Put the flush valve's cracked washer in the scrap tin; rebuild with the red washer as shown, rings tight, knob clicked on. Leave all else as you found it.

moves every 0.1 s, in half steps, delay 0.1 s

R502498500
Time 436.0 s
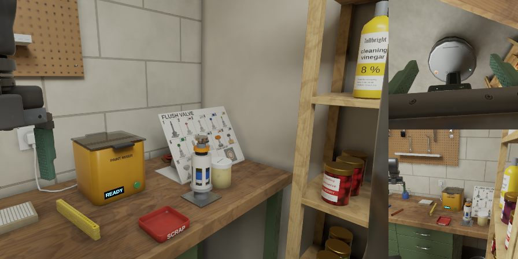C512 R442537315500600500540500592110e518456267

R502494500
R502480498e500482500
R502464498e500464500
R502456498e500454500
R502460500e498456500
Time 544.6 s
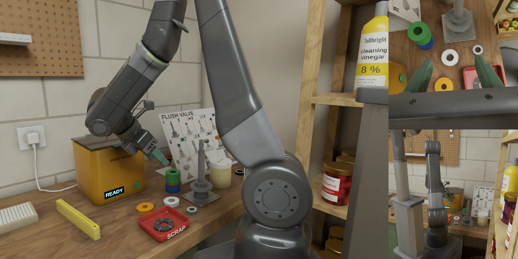C512 R473562424548578541565500424064e501451368

R457434603495504509500
R456442607495504509500
R454448607493502509500
R454454607493502509500
R454460607493502511500
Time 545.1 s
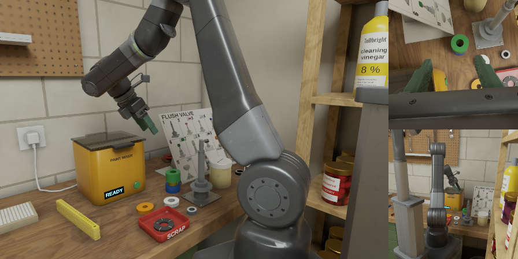C512 R461545452543584533562499422064e499454379

R454470607493500511500
R458478605493498511500
R461486602495498509500
R467494599495498509500
R473506597495498509500
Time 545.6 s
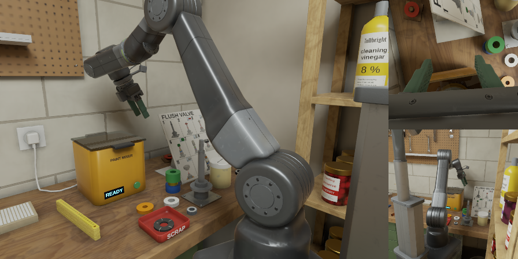C512 R448538483534590527562499422064e486469401

R482516593495496509500
R493528586495496509500
R503536578497496506500
R511544569499496504500
R518548560500496502500
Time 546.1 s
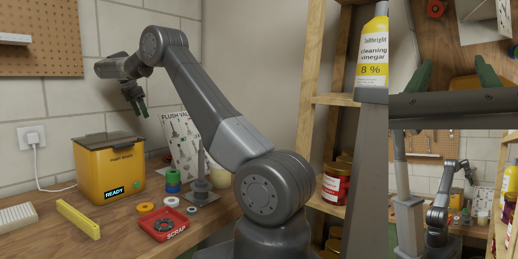C512 R445543505528593523564500423064e481484416

R521544548502496500500
R519536534
R512520516502498500500
R507504505
hold
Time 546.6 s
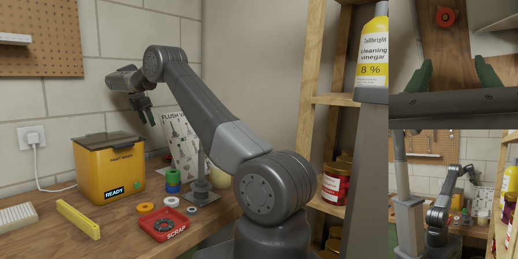C512 R449554516527593524566500425064e480492424

R502498498
hold
hold
hold
R501498496
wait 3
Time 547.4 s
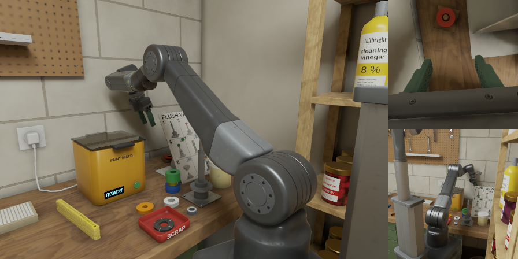C512 R449554516527593524566500425064e481492423

R516512512500500500509
R528524528
R535536538502498498500
R536542540504496497500
R533544538503496495500
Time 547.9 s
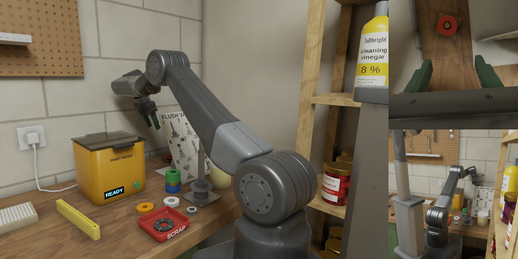C512 R455561523528593526567500426073e482496428

R533544536505496495500
R531546532507494495500
R528544528507494493500
R526546529507492493500
R524546527509492493500
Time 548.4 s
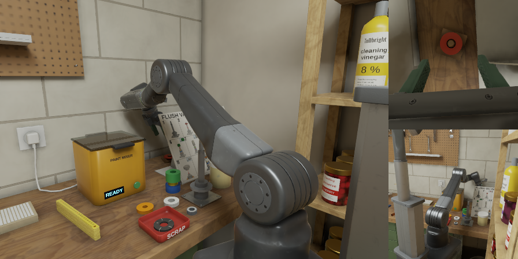C512 R462574532532589532571500430073e484502433

R523546523511490490500
R521544521511490490500
R519544520511490490500
R517544520513488490500
R515540518513488490500
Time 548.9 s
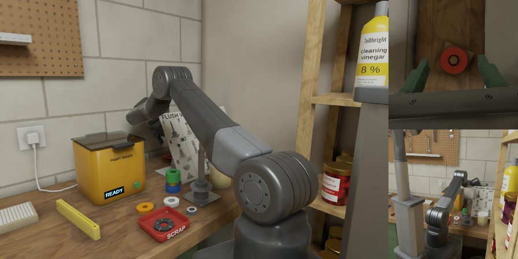C512 R467585538536584542577499436073e484505435

R514532514511490492500
R509518507508492497500
R504506501
hold
hold
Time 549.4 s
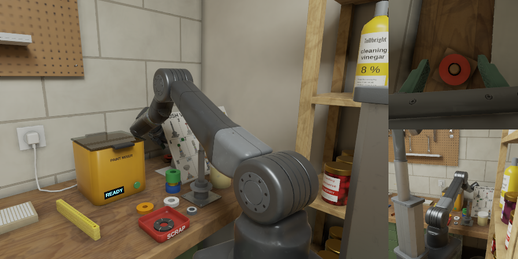C512 R469591541536579550581500441073e484507437

R502512498502494498500
R502526498505488495500
R500532498507484495500
R500532500508484497500
R502528500506488497500
R502522500
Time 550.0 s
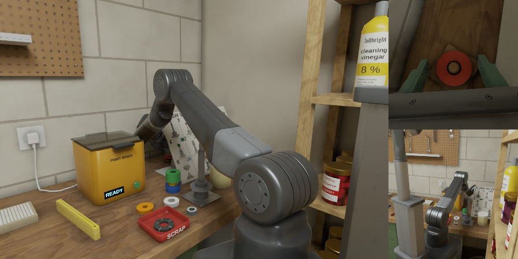C512 R469598541533575557587500451073e484508437

R500512498502496500500
hold
hold
hold
R502498498500500500474
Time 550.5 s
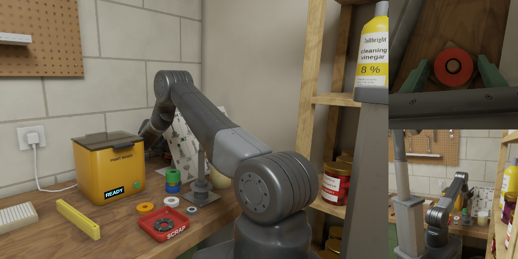C512 R469601541532574559588500453073e484508438

hold
hold
hold
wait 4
R502482500
R502468500500502500500
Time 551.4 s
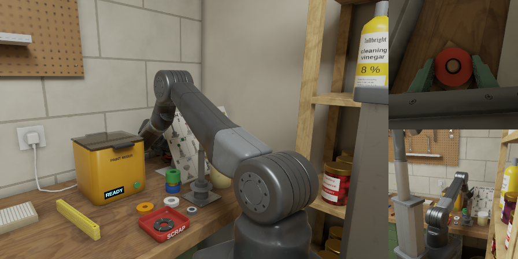C512 R469601541532574559588500453056e485507437

R502456498494508503500
R499450496491516507500
R495444493485520510500
R490442485483522510500
R483440480483520510500
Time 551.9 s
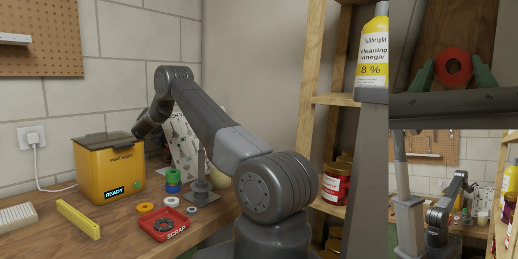C512 R468590541533579551583501445056e485505436

R478438475484518512500
R476438469485516512500
R471440464487514510500
R466442460491510509500
R464444456491508509500
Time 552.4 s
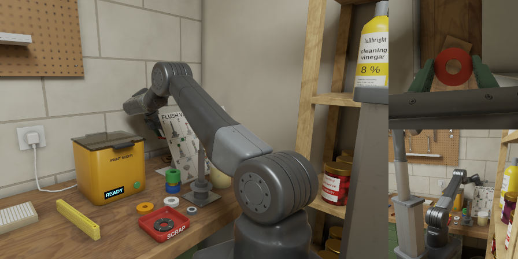C512 R461572533531589533573500431056e483501432

R465444452493508507500
R465444450495506505500
R466448444495504505500
R470448442497504505500
R473450435
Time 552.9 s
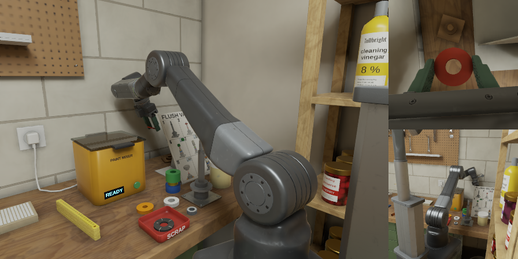C512 R451558520528592527569500428056e481492424

R478450430498502500500
R486452425500500498500
R493456422
R507458418504498497500
R521462414505498495500
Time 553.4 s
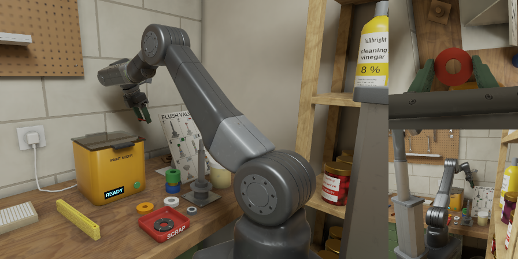C512 R446546500528592527569500427056e484475409

R536468410505498493500
R548472411507496491500
R563478411509496491500
R575482413509496491500
R585488416509494489500
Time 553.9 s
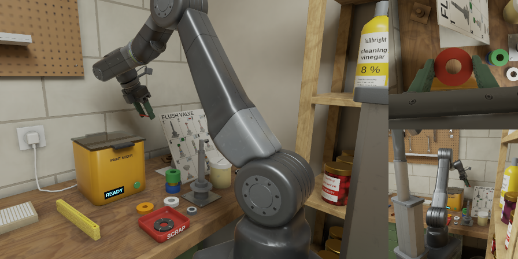C512 R456539479533588534571501429056e494460393

R594494421511494488500
R599498424511496488500
R601502428511496490500
R606510431511494490500
R607516437509494489500
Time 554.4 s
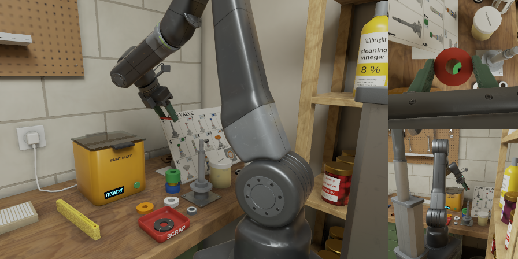C512 R484539457539580545575501434056e518446371

R605526443509496491500
R596538451509496491500
R568546467
R536544483504500497500
R511528494
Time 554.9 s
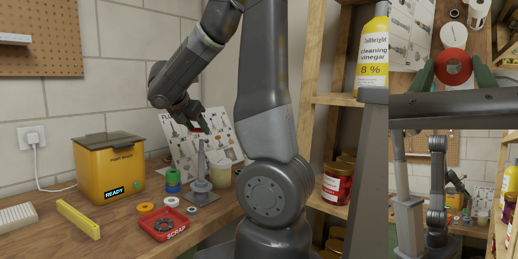C512 R507548444543574553577500437056e527444365

hold
hold
R502500500
R502502500
R500518500
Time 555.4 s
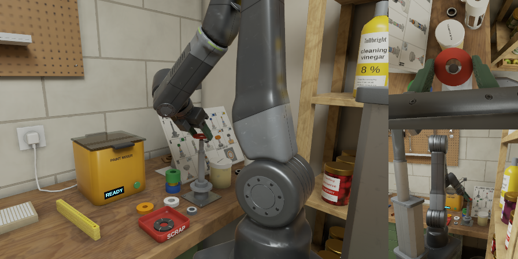C512 R508550444543573553577500436056e527444365

R500536500
R500546502
R500546500
R502536500
R502524500
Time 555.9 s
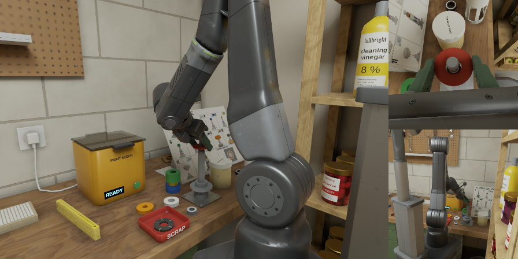C512 R507560444543573553577500436056e520446371

R502520498
R502518498
R500510500
hold
hold
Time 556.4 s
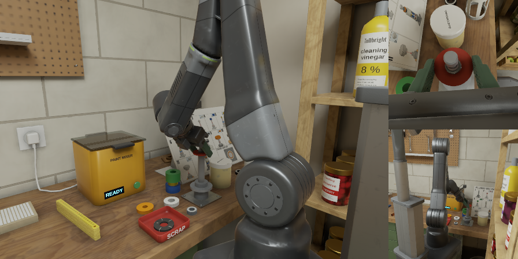C512 R507564444543573553577500436056e516447374

hold
hold
R502500500
hold
R500500502
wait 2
R500518500
R500540500
